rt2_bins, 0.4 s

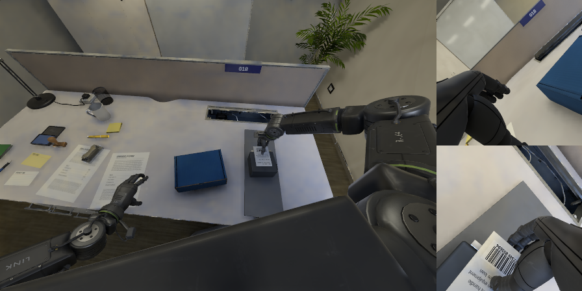R 456 -323 828, -41 10 -91, 88 -21 -42, 40, tips 12 13 105, 17 65 106, 4 66 105, -10 66 103, -23 67 92. L 348 223 911, 39 -15 -91, -84 33 -42, 81, tips 13 9 103, 18 -86 105, 3 -88 105, -10 -89 102, -23 -86 87. Base. Camera 121 -16 1460, 54 -13 -83, -23 -97 0

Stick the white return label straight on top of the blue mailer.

0 129 128 133 128 128 128 176 128 132 128 128 122 128 128 123 128 128 122 128 128 129 128 128 128 128 128 128 128 0 128 128 128 128 128 128 128 128 128 128 128 128 128 128 128 128 128 128
